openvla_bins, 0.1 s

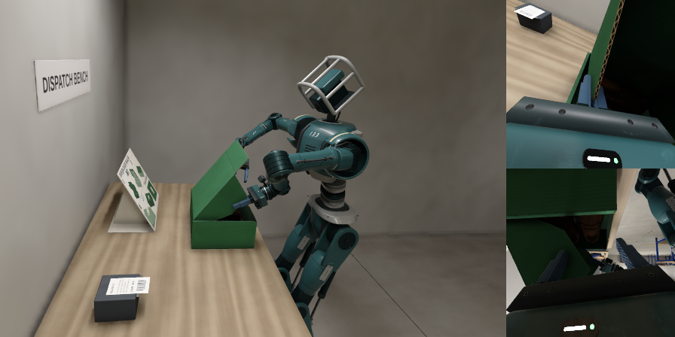R -85 46 1682, -5 83 -56, 93 24 27, 90. L -71 151 1370, -92 37 -16, -31 -40 86, 2. Base. Camera 733, 10 -95 -29

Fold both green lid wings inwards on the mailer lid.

126 122 131 128 128 128 192 128 128 128 128 128 128 1 128 128 128
